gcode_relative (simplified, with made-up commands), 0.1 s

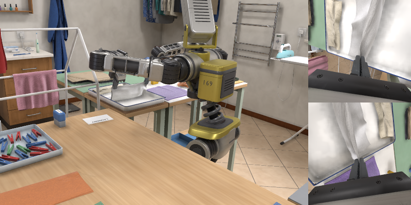R 458 -122 97, 44 -7 -90, 86 -25 44, 2. L 516 85 96, 40 -17 -90, -86 25 -44, 2. Base. Camera -648 1203 549, 58 -75 -32, -78 -63 4

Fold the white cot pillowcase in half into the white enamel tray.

T1 G91 G1 X-11.0 Y3.0 Z-11.2 A-0.4 B-0.4 C0.0 S1.2
T2 G91 G1 X-11.5 Y3.7 Z-10.5 A-0.1 B-0.4 C0.4 S2.0
